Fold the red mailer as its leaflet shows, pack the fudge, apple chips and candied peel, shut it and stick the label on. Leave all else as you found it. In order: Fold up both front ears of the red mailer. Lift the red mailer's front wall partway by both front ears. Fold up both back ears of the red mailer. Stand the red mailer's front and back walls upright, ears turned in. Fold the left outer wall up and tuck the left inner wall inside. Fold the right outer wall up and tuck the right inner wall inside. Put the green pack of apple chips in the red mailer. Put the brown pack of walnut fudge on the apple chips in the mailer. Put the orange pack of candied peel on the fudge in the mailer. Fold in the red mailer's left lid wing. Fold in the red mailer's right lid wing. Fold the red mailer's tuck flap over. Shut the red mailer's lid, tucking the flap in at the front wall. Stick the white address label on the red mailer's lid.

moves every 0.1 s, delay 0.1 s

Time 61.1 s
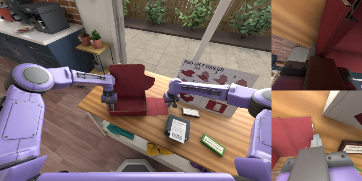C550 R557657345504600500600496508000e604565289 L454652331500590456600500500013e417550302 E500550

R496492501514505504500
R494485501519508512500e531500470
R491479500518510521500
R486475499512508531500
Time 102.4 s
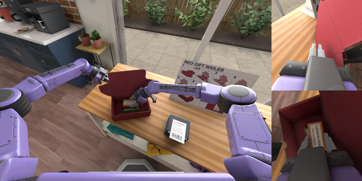C551 R488645344435576501501500600051e588572299 L465616364583554492492496400000e391567292 E500550

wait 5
L500501501
hold
L500501502
hold
L500500501
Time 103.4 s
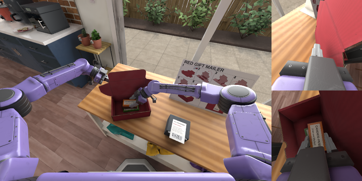C551 R488645344435576501501500600051e588572299 L465616365583555491492496400000e392567293 E500550

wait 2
R499504500500500500517 L477500509500495511500
R500501500 L455500518501490523540e495479494
R500482499 L434499525501486533540
R502461495500499499472e510479495 L425499526501484537540
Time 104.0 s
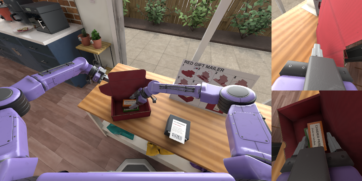C551 R488646344435576501501500600068e587573299 L460616366579561494496495400003e391565292 E500550

R501452482500497494500 L422499525501484538526
R499459466501494487500 L424499523501484537500
R495475450501491480500 L443500516501488527500
R493491441502489476500e472450502 L466500509
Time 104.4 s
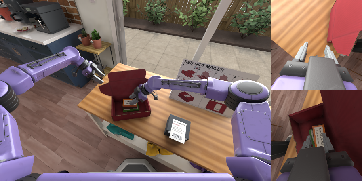C551 R488634340439579500498499600040e589563298 L437616375549587506514499401060e391555291 E500550

R491508443502489476500e465460504 L485500504500497507500
R490521452501491480500e461476507
R488531468501494487500e464493509
R487537482500497493500
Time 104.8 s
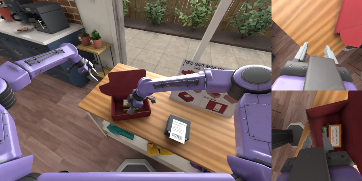C551 R486633323460592496487499599040e580550299 L429616377537593509520501402060e393552291 E500550

R485540491
R486540495500499499460
R489529498500500500500
hold
